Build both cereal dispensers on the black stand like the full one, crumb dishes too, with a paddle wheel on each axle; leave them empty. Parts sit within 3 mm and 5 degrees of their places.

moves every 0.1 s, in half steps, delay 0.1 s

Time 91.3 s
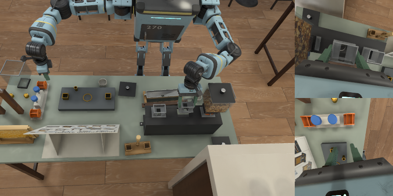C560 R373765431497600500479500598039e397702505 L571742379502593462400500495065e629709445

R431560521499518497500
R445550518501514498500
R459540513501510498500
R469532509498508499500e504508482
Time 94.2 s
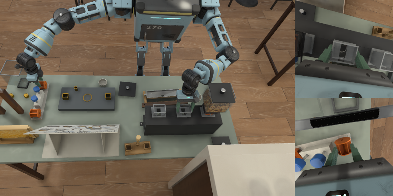C560 R356793436500600501494499600039e401712493 L571757379501593462400500496065e631718447

hold
hold
hold
hold
R500500500500500500461 L501502503501502498515
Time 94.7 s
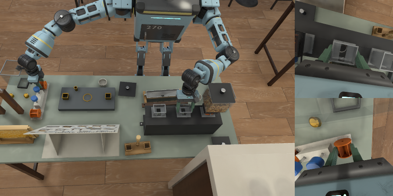C560 R356794435500600500494500600039e401713492 L571757379501593462400500496065e631718447

hold
hold
L501500498500500500500
R500488500 L499490497
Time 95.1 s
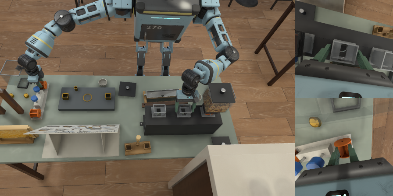C560 R356794435500600500494500600026e401713492 L571757380502593463400500496080e631718447

R500468500 L498472499
R511444505500494500500 L497454505497498501500e503474495
R531426510499486497500 L490446513493498500500
R553422504499480497500 L493456535485498498500
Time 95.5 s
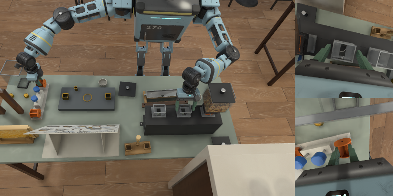C560 R358786436500600500490500600026e398707500 L571750380502592461400500496080e631713446

R573434488501476498500 L498484564480498497500
R588450471501476498500 L513518578479498499500
R592460460500476500500 L530538577482500499500
R593468456500476500500 L544550569485500498500e568530546
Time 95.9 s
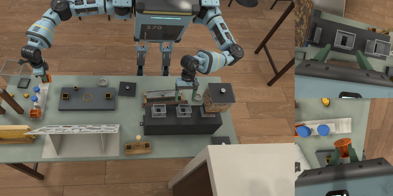C560 R375772432501600500473500596026e397702504 L572749395503585448400500494080e642718452

R594472454500476500500 L553556563487502499500
R592476453499478502500 L557558556488502500500
R595480452498478503500 L560560551489502498500
R595480455498476503500e512502458 L562562547489502498500
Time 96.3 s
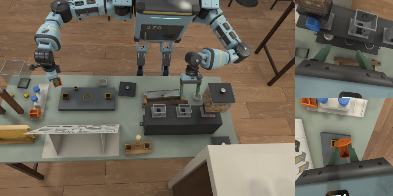C560 R395766421499600500456500590026e398704498 L584761408503580440400500495080e658725465

R598480459499476502500 L564564548488502500500
R597478461499478502500 L562562547487500499500
R597480463498478503500 L561564549488500497500e549508574
R598478466496476502500 L555560545489502498500
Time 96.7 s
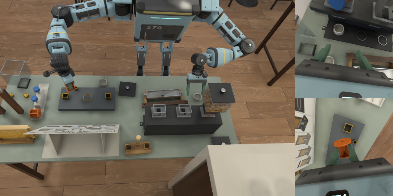C560 R417761412497600498441500581026e402705488 L598775418503574432400500496080e671728482

R599476472496476502500 L547550538491502499500
R603472474498476503500 L539542533494500499500
R602472475498476503500 L528532524496500500500
R601472477497478501500e536498445 L518520513
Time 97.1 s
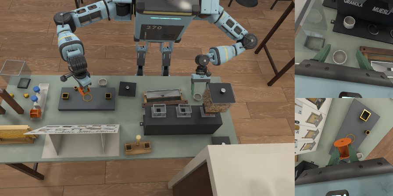C560 R439755405495600495427500568026e408707476 L608785426503569428400500496080e677729493

R601470480497476501500e538492446 L509508505498500499500
R600468482496476502500e544494443
R601468484496476502500e545492445
R602466483497476501500
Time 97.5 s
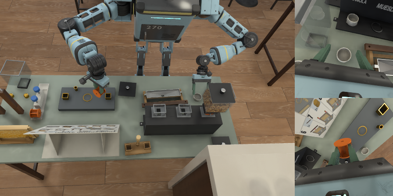C560 R461748401494599491416500554026e417705463 L610787427503568427400500497080e677729494

R600468482497478501500
R601468480496478500500
R601470480496476500500
R601472477496476502500
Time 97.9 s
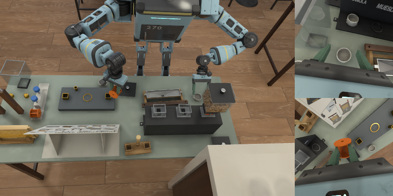C560 R484741396495599488408500538026e431703451 L610787427503569427400500496080e677729494

R603474474496476502500e580480453
R604478472496476500500e582480458
R603482469496476500500e586484463
R600490470496478500500e587488469
